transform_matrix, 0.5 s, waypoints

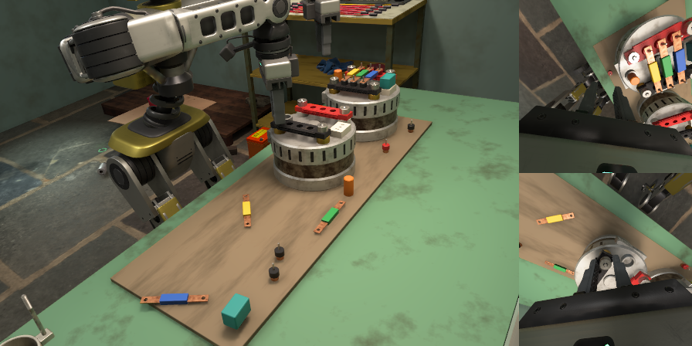R 404 -56 991, 0 1 -100, -70 71 1, 26. L 330 251 1032, 0 -1 -100, 77 -64 1, 29. Base. Camera 890 -689 1338, -56 64 -52, 79 61 -10
right matrix: -0.712 -0.702 -0.001 0.404 -0.702 0.712 0.008 -0.056 -0.005 0.007 -1.000 0.991; gripper: 0.026
left matrix: 0.641 0.767 0.003 0.330 0.767 -0.641 -0.005 0.251 -0.002 0.006 -1.000 1.032; gripper: 0.029
base: 0.000 0.000 0.000

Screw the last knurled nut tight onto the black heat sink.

right matrix: -0.710 -0.704 0.006 0.404 -0.704 0.710 0.008 -0.056 -0.010 0.002 -1.000 0.991; gripper: 0.013
left matrix: 0.641 0.767 0.003 0.330 0.767 -0.641 -0.005 0.251 -0.002 0.005 -1.000 1.032; gripper: 0.030
